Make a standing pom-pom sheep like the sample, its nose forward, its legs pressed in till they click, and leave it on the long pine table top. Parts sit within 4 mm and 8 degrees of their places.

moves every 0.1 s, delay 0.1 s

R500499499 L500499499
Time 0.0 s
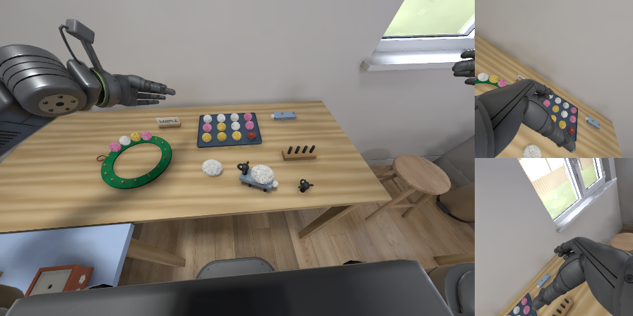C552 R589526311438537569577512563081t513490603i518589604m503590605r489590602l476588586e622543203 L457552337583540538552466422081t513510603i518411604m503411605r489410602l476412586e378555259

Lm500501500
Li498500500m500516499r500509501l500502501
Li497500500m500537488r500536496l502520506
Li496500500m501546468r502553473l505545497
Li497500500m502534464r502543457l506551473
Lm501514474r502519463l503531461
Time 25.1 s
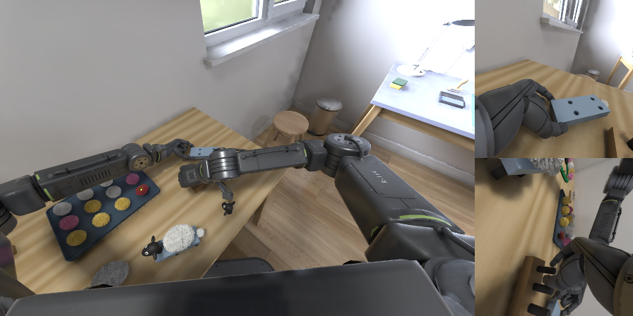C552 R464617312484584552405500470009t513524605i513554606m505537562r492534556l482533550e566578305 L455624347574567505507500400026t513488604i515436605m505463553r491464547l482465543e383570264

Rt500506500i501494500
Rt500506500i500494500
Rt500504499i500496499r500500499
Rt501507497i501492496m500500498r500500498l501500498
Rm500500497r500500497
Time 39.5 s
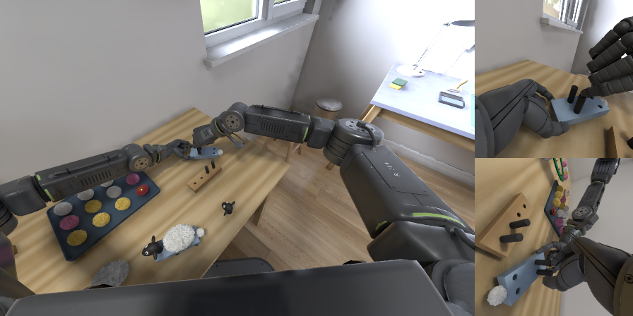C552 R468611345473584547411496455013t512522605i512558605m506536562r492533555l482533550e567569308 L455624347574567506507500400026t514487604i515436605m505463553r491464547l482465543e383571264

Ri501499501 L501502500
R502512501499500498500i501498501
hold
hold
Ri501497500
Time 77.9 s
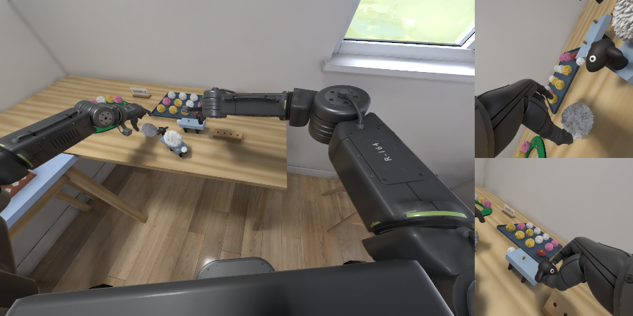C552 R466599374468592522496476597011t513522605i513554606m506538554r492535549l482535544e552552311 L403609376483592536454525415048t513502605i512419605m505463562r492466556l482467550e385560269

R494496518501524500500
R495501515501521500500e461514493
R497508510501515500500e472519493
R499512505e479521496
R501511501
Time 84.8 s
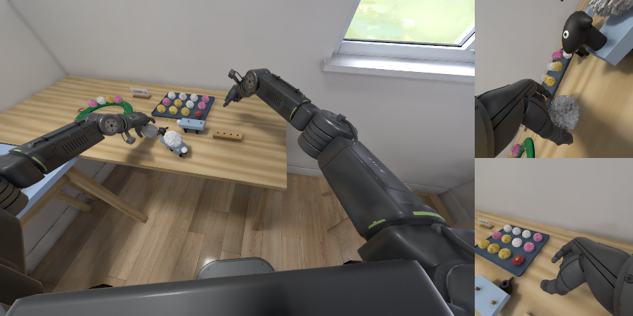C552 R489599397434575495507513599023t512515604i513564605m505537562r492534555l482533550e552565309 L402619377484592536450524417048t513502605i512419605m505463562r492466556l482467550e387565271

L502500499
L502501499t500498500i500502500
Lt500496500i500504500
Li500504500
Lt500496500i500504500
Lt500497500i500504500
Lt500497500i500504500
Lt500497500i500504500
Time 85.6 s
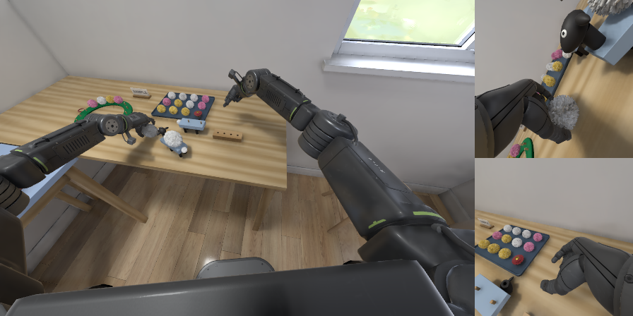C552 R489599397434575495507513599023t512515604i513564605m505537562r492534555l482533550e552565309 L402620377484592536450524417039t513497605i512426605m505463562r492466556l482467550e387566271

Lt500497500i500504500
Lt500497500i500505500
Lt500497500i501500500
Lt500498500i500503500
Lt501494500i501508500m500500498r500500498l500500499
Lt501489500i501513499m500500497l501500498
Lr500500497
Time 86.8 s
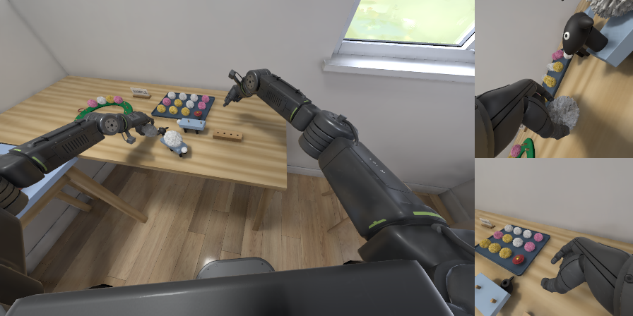C552 R489599397435576494505511599017t513519604i513560605m505537562r492534555l482533550e553565309 L402618377484592536450524417031t513491605i513432606m505463557r492466552l482467546e387565271

R500496483514482499500m500500501l500500501 L494454493m500500498r500500498l500499498
R499496482515480499500 L490449491
R498496481516479499500 L490450490t501487498i501513498m500500498r500499498
R499496481516479499500 L490456490
R499496481516479499500 L493467492
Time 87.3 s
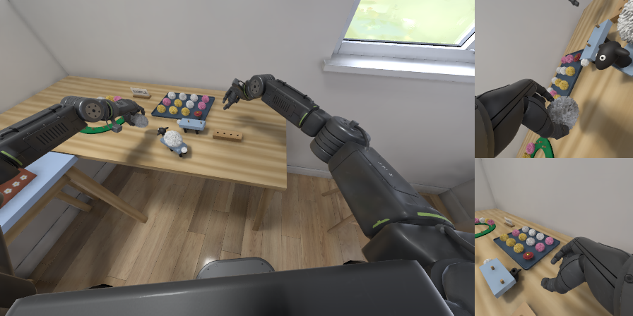C552 R488598391438578494482494598018t513518605i513561605m505537562r492534556l482533550e561569308 L399602375484592536450524417030t512490605i513434606m505463554r492466549l482466544e383559267

R499496481516479499500 L496476495t501487499i501513498m500499499r500499499l500499499
R499496481517479499500 L498486497
R499496481517479499500
R499496481517479499500
R499496481516479498500
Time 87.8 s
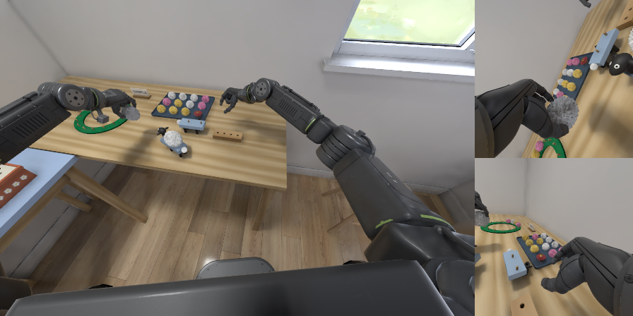C552 R487597385441581494456474586018t513518605i513561605m505537562r492534556l482533550e566574306 L397593373484592536450524417029t513489605i513434605m505462553r492465548l482465543e382556265

R499496481516478498500
R498496481516478498500
R498497481516478499500
R498497481516479499500
R499496481516479499500
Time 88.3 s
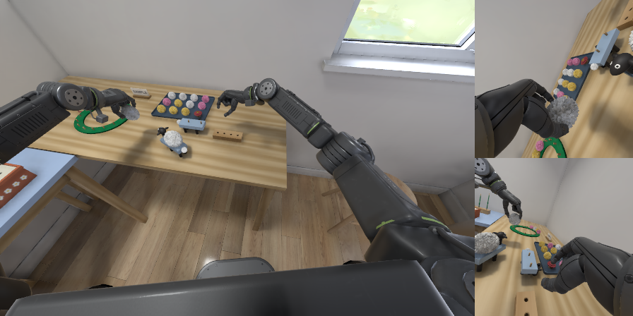C552 R486596378445583495433459562018t513518605i513561605m505537562r492534556l482533550e567578304 L397593373484592536450524417028t513489605i513435605m505462553r492465548l482465543e382556265

R499496481517479499500
R499496481516479499500
R499496482515481499500
R499497485512484499500
R500498489509488499500
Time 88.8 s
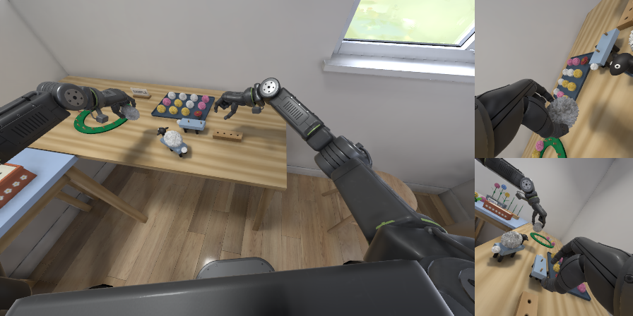C552 R486595371447585499419450532018t513518605i513561605m505537562r492534556l482533550e566580304 L397593373484592536450524417028t513489605i513435605m505462553r492465548l482465543e382556265

R500499493
hold
hold
hold
hold
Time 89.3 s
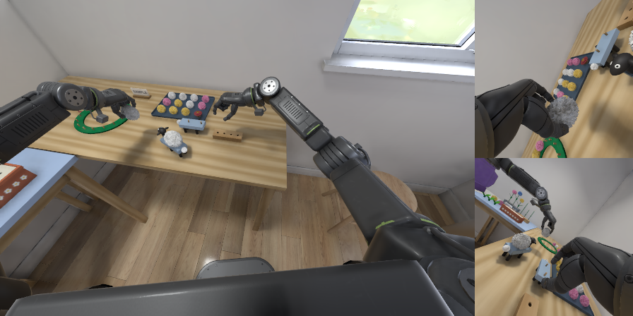C552 R485595369448585500416449519018t513518605i513561605m505537562r492534556l482533550e566580304 L397593373484592536450524417028t513489605i513435605m505462553r492465548l482465543e382556265

hold
hold
hold
R501499500
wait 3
B501501500
B507505502
B519513504
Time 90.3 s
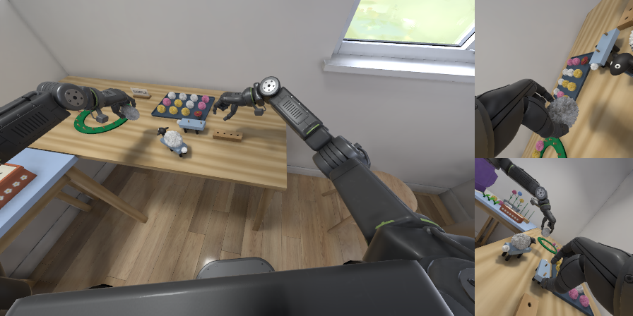C552 R485595369448585500416449519018t513518605i513561605m505537562r492534556l482533550e565580304 L397592373484592536450524417028t513489605i513435605m505462553r492465548l482465543e382556265

B532522507
B542528508
B545531509
B542529509
B533523507
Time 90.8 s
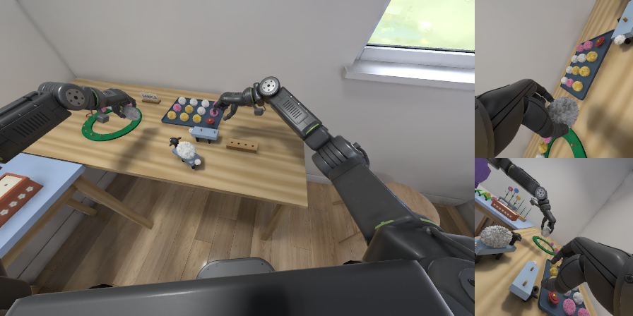C553 R485596369448586500416449520018t513518605i513561605m505537562r492534556l482533550e566580303 L397594373485592536450524417028t513489605i513435605m505462553r492465548l482465543e383556264

B520514505
hold
hold
hold
hold
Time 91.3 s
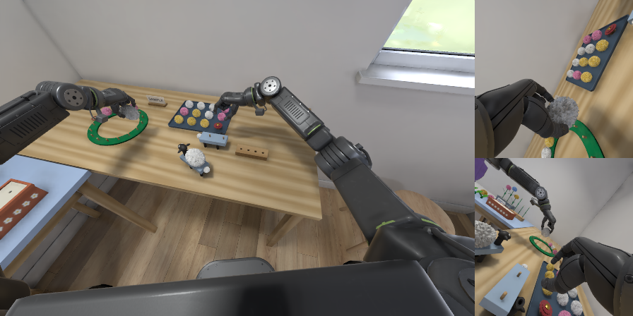C552 R486595369448585500416449519018t513518605i513561605m505537562r492534556l482533550e566580304 L397592373484592537450524417028t513489605i513435605m505462553r492465548l482465543e381556265

hold
hold
hold
hold
R502499498
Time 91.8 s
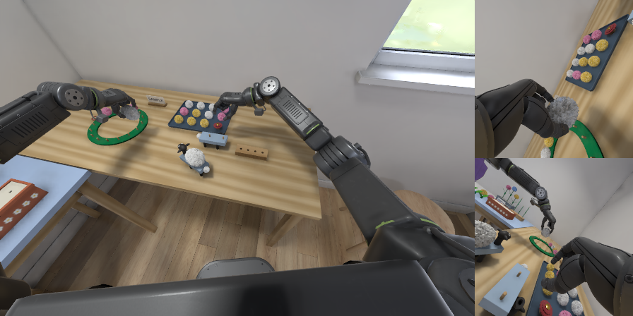C552 R485595369448585500416449519018t513518605i513561605m505537562r492534556l482533550e565580304 L397593373485592536450524417028t513489605i513435605m505462553r492465548l482465543e382556265

hold
hold
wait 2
R501507498t500501500i500499500
R502517497
R502529496500499500500
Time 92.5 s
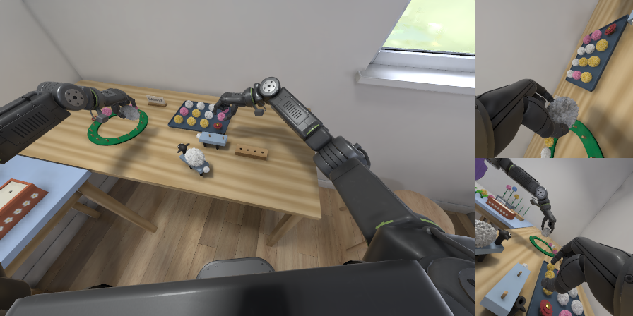C552 R485597369448585500416449519017t513518605i513560605m505537562r492534556l482533550e565581303 L397593373484592536450524417028t513489605i513435605m505462553r492465548l482465543e382556265

R502537496
R501538496
R500536497
R498532497
R497528498
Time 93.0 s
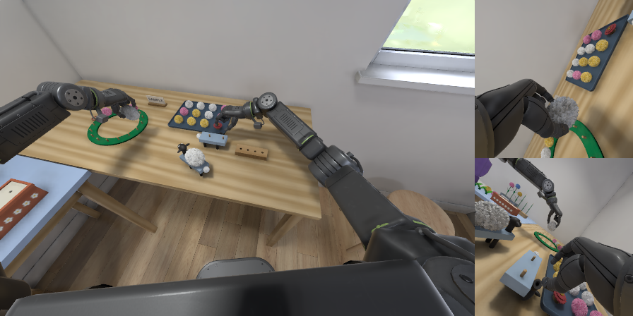C552 R485611368448585499416449519017t513519605i513560605m505537562r492534556l482533550e563587301 L397593373484592536450524417028t513489605i513435605m505462553r492465548l482465543e382556265

R498523498
R498518498
R498514498
R499511499
R500507499
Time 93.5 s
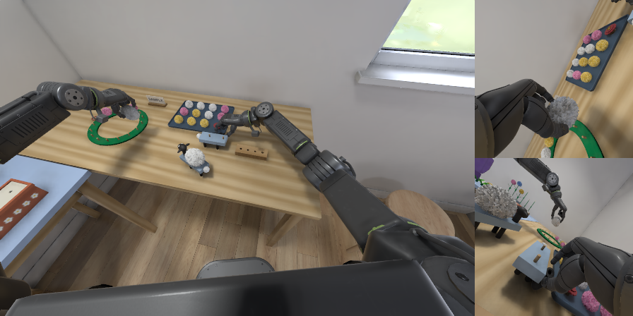C552 R484618368448585499416449519017t513519605i513560605m505537562r492534556l482533550e560589300 L397593373484592536450524417028t513489605i513435605m505462553r492465548l482465543e382556265

hold
hold
Rt500503500i500498500
Rt500505500i500495500
Rt500505500
Rt500505500i500495500
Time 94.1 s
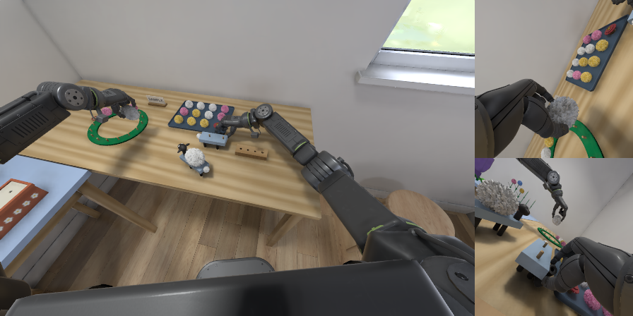C552 R484619368448586499416449519014t513521605i513558605m505537562r492534556l482533550e559590300 L397593373484592536450524417028t513489605i513435605m505462553r492465548l482465543e382556265

Rt500504500i500495500
Rt500504500i500495500
Rt500504500i500495500
Rt500504499i500496499r500500499l500500499
Rt500507497i501492497m500500497r500500497l500500498
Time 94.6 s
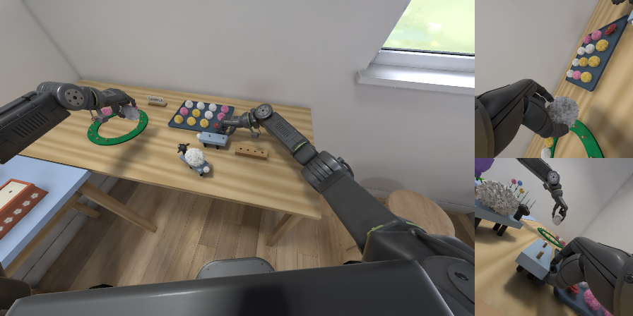C552 R484619368448586499416449519006t513526605i513553606m505537562r492534556l482533550e559590300 L397593373484592536450524417028t513489605i513435605m505462553r492465548l482465543e382556265

Rl501500498
Rt500510498i501491498r500500498l501500498
R501496501i501492498m500500497r500500498l501500498
R501494503r500500498l500500498
R501493505500503501500m500500497r500500498l500500498
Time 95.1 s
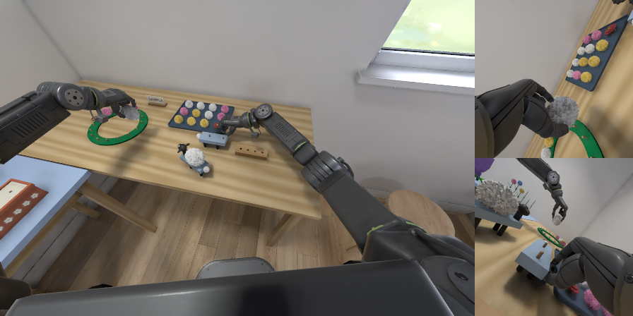C552 R484619368448586499416449519005t513527605i513552606m505537559r492534552l483533547e559590300 L397593373484592536450524417028t513489605i513435605m505462553r492465548l482465543e382556265

R501493505500508501500 Lt502488498r499499499
R502494505500513500500t501509497i502491497m500500498r500500498l500501498
R502494505500518500500e520505494
R503495504500520500500
R503494503500521500500m500500499r499501499l500501499
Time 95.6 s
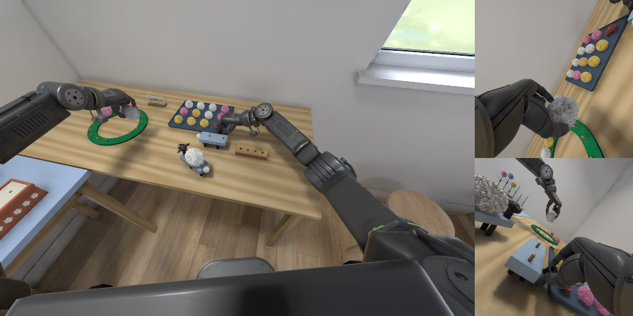C552 R484617371449586506419449530005t513527605i514552606m505537555r492534549l482534544e564591299 L397593373484592536450524417028t514489604i513435605m505462553r491464547l482465543e382556265

R503494502500521501500
R502494502500519501500
R502495501501515501500
R501496500501511501500 Lt499489499
R501494499500510500500
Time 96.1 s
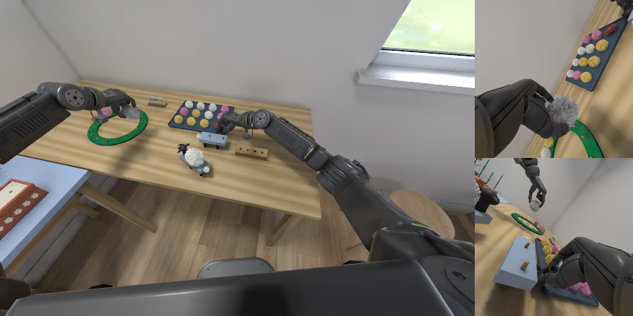C552 R485616373452586518429449548005t513527605i514552606m505537555r491535549l482535544e570591297 L397593373484592536450524417028t514489604i513435605m505462553r491464547l482465543e382556265

R501492499500511500500
R502487498500515500500
R501483497500519500500e503506496
R501479497500523501500e496515492
R502478499500525501500
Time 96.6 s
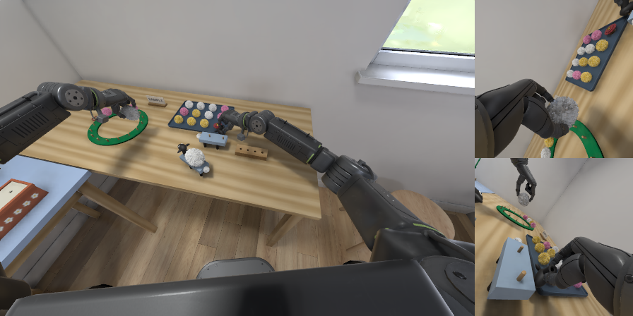C552 R485613373456586526438450560005t513527605i514552606m505537555r491535549l482535544e573591296 L397593373484592536450524417028t513489604i513435605m505462553r491464547l482465543e382556265

R507479501498526503500
R511482502495525505500
R511488502495518505500
R508493501497511503500
hold
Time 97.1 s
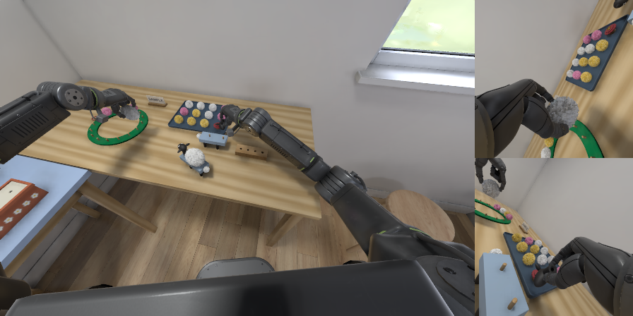C552 R488605373462586535463451579005t513527605i514552606m505537555r491535549l482535544e569598293 L397593373484592536450524417028t513489604i513435605m505462553r491464547l482465543e382556265

Rt502509498r500501499
hold
hold
R504500500498502502500 L511499497500499500500
R509501501495504504500 L522499495500498500500
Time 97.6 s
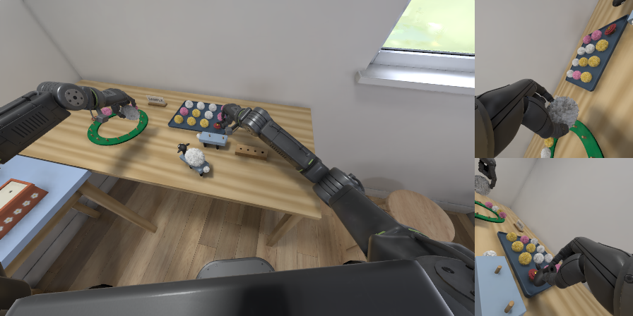C552 R488605373463586536465451580005t514527605i514552606m505537555r491536548l482535544e569599292 L397593373484592536450524417028t513489604i513435605m505462553r491464547l482465543e382556265

R515501502491506508500 L539500493500497500500
R520501503487508511500 L553500491500496500500
R524502504485510513500 L564501489500495500500
R526503505483512514500 L571501488500495500500
R527503505483512514500 L573501487501494500500
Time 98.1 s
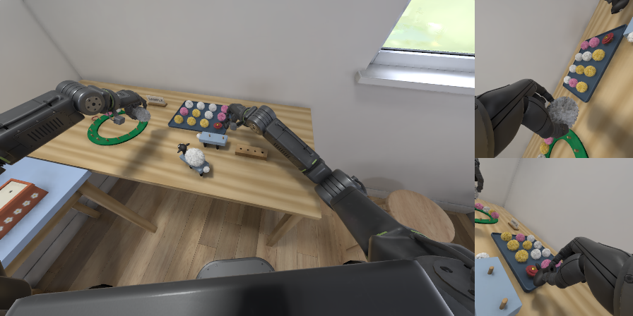C552 R494606374456585528478460589005t514527605i514552606m505537555r491536548l482535544e571600291 L413593371482592535454524415028t513489604i513435605m505462553r491464547l482465543e383556267

R527503505483512514500 L575500487501494500500e517505524
R527502505483512515500 L574500487501494499500e521505528
R527503505483512515500 L575500487500494499500
R527503505483513515500 L574501487500494499500
R527503505482512514500 L574501487500494500500
